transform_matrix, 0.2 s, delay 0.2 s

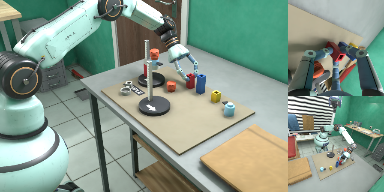R 611 -158 55, -8 -65 -76, -25 -72 64, 23, tips 0 -18 145, 19 10 145, -18 9 145. Base. Camera -312 -800 639, 61 61 -52, 69 -72 -3
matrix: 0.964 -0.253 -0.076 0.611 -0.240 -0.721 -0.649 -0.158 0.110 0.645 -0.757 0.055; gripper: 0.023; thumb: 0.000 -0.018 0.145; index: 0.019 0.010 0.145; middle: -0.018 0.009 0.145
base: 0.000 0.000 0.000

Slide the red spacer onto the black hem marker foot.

matrix: 0.964 -0.253 -0.076 0.610 -0.240 -0.721 -0.650 -0.158 0.110 0.645 -0.756 0.072; gripper: 0.007; thumb: 0.000 -0.003 0.138; index: -0.003 -0.001 0.133; middle: 0.005 -0.002 0.132
